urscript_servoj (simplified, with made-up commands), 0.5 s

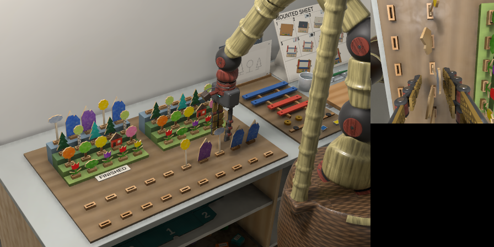R joints -32 8 36 105 0 30 103, 425 250 107, 0 0 -100, 94 33 0, 42. Torso joints 258. Base. Camera -1031 849 1155, 80 -26 -55, -28 -96 4
servoj([-0.5620, 0.1419, 0.6304, 1.8379, 0.0040, 0.5303, 1.7933])
rq_move(174)
set_torso([0.258])
set_base([0.000, 0.000, 0.0000])

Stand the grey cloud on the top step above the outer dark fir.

servoj([-0.5587, 0.1394, 0.6304, 1.8395, 0.0163, 0.5293, 1.7795])
rq_move(255)
